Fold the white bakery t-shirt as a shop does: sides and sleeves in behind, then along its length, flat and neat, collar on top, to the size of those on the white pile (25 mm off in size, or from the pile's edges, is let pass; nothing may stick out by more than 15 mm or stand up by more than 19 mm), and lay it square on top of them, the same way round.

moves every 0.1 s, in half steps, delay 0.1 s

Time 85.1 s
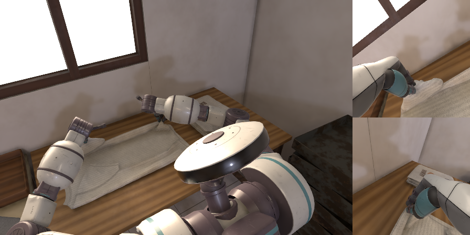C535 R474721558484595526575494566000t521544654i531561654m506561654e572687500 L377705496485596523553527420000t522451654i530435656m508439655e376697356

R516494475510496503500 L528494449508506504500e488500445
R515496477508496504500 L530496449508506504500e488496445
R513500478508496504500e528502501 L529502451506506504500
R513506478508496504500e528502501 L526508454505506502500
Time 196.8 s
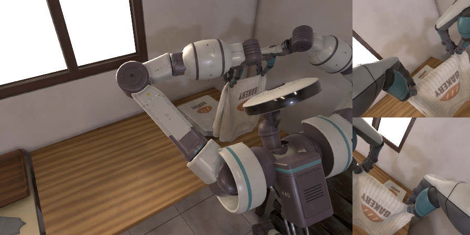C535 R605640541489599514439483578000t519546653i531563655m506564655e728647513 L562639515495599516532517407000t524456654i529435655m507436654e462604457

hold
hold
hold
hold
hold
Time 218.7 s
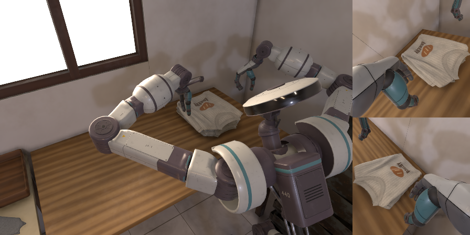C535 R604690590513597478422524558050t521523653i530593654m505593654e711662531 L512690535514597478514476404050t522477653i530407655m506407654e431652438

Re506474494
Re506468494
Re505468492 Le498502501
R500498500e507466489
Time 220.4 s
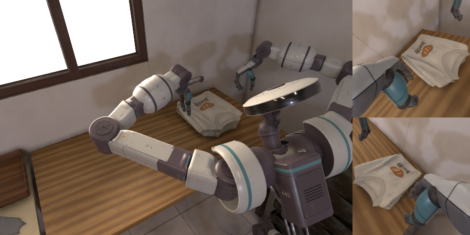C535 R602690589513597478422523559048t521523653i530592654m505592654e712643527 L512690535513597478513477404048t522476653i530408655m506408654e430653437

R454502461505504502500t500502500i500499500m500499500 L492504495506508498500t500499500i500501500m500501500
R449502459506504504500t501509498i500494499m500497499 L493504492506510500500t500491499i500506499m500502500
R446504456506506506500t500501500i500499500m500499500 L493506492508512499500t500499500i500501500
R444504452508506505500t500504500i500497500m500498500e486490507 L491506493508512497500t500497500i500503500
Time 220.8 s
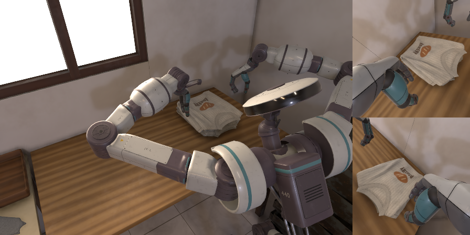C535 R591690580510598482424519562037t522530652i530587654m506588654e710643528 L510691533512598482505481402038t522471652i530414654m506411654e428656433

R442504451508506505500t499497501i500502501m500501501e482486509 L490506491508512497500t500503501i500497501
R441506449506508506500e480484509 L490508489508512499500i500498500
R441510449506508506500m500501500e476482511 L490508489510512498500
R443512448508506505500e474494516 L490508491509514497500
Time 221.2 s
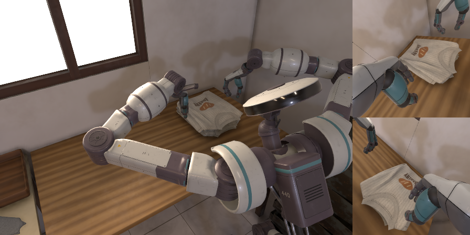C535 R578691569505599488427512567039t521529653i530588655m505588655e706639530 L508693531512598487496488401040t522472653i530412655m506412654e426659426

R442512447510506505500e472512523 L488508490509514497500
R445514450509508507500e468512522 L488508490509514497500
R446518451509508507500 L488510490509516497500
R448518451509508507500 L488508490510516498500
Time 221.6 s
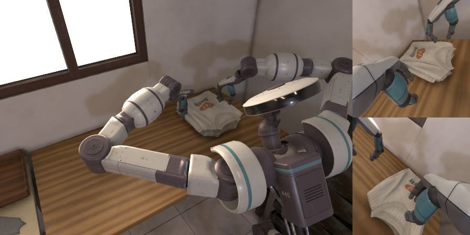C535 R565694559500600495430504572040t521528653i530588655m505588654e699640535 L506694529513599493485495401040t522472653i530412654m506412654e424662418

R453520451508508505500 L488508490510514498500
R458520456510508505500 L488510490509514497500
R460522459510508505500e456492520 L488510490509514497500
R462524461508506505500e456492518 L488508490509514497500
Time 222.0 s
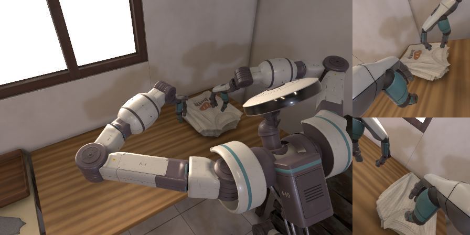C535 R555698549496600502435496576040t521528653i530588655m505588654e689639540 L503696527514599499474503404040t522472653i530412654m506412654e423665411

R467524463508506505500 L490508491509514497500
R473526467508508505500 L490508491509514497500
R476526468508506505500 L490508491509512497500
R479524471508506505500 L490508491508512497500
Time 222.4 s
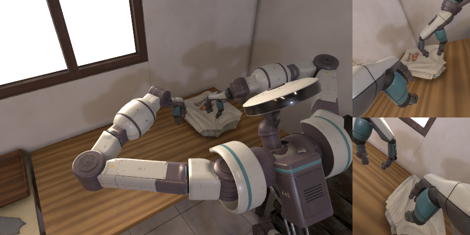C535 R548704541492599509440488579040t521528653i530588655m505588654e680640544 L501698525516599505464510407040t522472653i530412654m506412654e422668404

R482524475506506504500 L491506493506512500500
R485522478505506502500e464504513 L492506495506510498500
R487522481505504502500e465504510 L494504494506508498500
R488520485505504502500e472506510 L494504494506508498500e499496481
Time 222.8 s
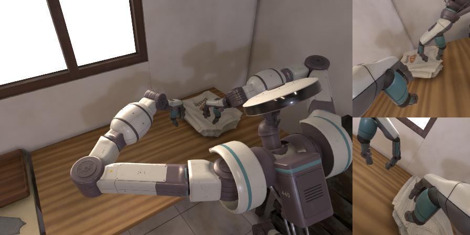C535 R545708537490599513443483580040t521528653i530588655m505588654e674641546 L499699524517598508457515411040t522472653i530412654m506412654e422669401

R493516486505504502500e476506509 L494504496504506499500e499500485
R497508492 L497502497502504499500e499504492
R499504496 Le499504496
hold
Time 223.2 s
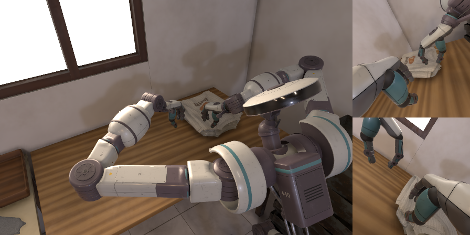C535 R543711534488598517445479581040t521528653i530588655m505588654e669643548 L498700523518598510453518414040t522472653i530412654m506412654e422669398

hold
hold
hold
R499502503 L499500503
R499504504 L499502503
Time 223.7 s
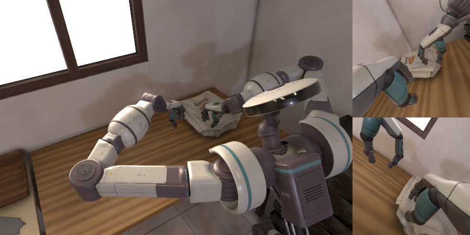C535 R543711534489598517445479581040t521528653i530588655m505588654e669643548 L498700523518598510453518414040t522472653i530412654m506412654e422669398

hold
hold
hold
R499504498
R497510499501502502500
